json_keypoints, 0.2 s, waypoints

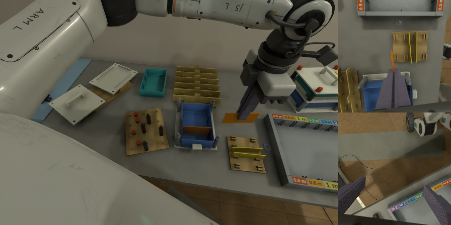R 329 -425 218, 0 0 -100, 30 95 0, 128. L 476 -15 139, 1 -1 -100, -88 -48 0, 2. Base. Head 29 52. Camera 136 36 495, 54 30 -78, 48 -88 0
{"right": {"points": [329.6, -424.8, 338.3, 307.1, -495.7, 218.6, 351.7, -354.6, 218.1]}, "left": {"points": [475.8, -14.6, 259.0, 467.0, -20.6, 138.9, 486.0, -10.3, 139.0]}, "base": [0.0, 0.0, 0.000], "head": [0.499, 0.901]}

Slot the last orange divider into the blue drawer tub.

{"right": {"points": [329.6, -424.7, 338.4, 307.1, -495.7, 218.7, 351.7, -354.6, 218.1]}, "left": {"points": [477.6, 42.1, 264.2, 467.8, 37.4, 144.2, 487.5, 47.4, 144.2]}, "base": [-0.1, 0.0, 0.000]}
